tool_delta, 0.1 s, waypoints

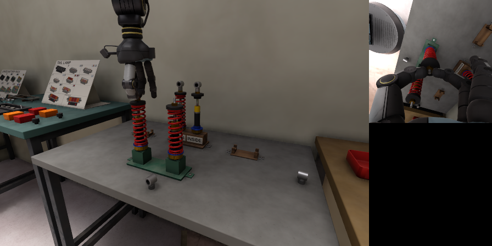R -154 106 617, 0 100 0, 9 0 100, 9, tips 0 -19 158, 30 100 174, 0 14 160, -30 95 176. Camera 343, 0 30 95, 100 0 0

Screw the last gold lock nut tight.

R499501500499499546491t500510493i500496502m500484490r500500500
